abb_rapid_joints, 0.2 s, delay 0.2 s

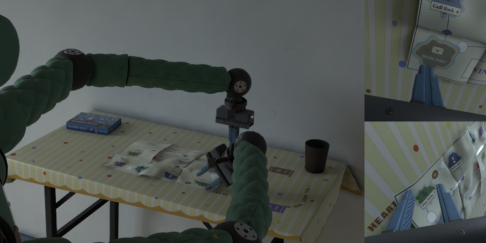R joints 71 -19 -77 50 -76 68 -153, 709 538 29, -38 60 -70, -37 60 71, 35. L joints 95 63 -104 72 95 -82 53, 852 679 62, -1 0 -100, -70 71 1, 0. Torso joints 560. Camera 153 -951 839, 29 88 -37, 95 -30 1
T_ROB_R: MoveAbsJ [71.5,-18.6,-77.2,50.2,-76.3,68.4,-153.2], vmax, fine, tool0;
T_ROB_R: g_MoveTo 35.4;
T_ROB_L: MoveAbsJ [95.2,62.7,-103.8,71.5,94.9,-82.3,52.9], vmax, fine, tool0;
T_ROB_L: g_MoveTo 0.0;
Set_torso [560.3];

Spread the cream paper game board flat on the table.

T_ROB_R: MoveAbsJ [71.2,-18.7,-77.4,49.9,-76.6,68.2,-153.4], vmax, fine, tool0;
T_ROB_R: g_MoveTo 37.0;
T_ROB_L: MoveAbsJ [95.0,62.2,-103.6,71.0,94.9,-82.1,52.8], vmax, fine, tool0;
